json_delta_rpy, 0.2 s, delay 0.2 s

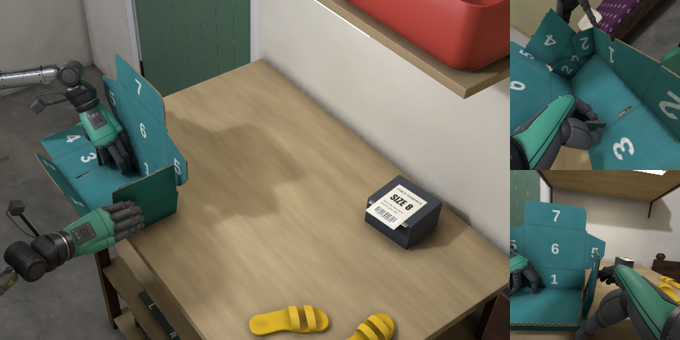R 468 -146 890, 55 47 -69, 83 -28 47, 96, tips 15 -12 123, 21 103 124, 4 105 125, -12 106 122, -28 104 102. L 567 109 823, 12 13 -98, -5 99 12, 23, tips 16 -41 123, 20 -53 122, 0 -105 126, -13 -107 122, -29 -105 102. Base. Camera 142 -1145 1978, 41 60 -68, 83 -56 0

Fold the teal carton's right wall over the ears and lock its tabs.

{"right": {"position": {"x": 15.1, "y": 6.5, "z": 2.7}, "rotation": {"roll": -3.6, "pitch": 1.3, "yaw": 0.3}, "index": {"index_x": 0.0, "index_y": -2.0, "index_z": 0.5}}, "left": {"grip": 0.09}}
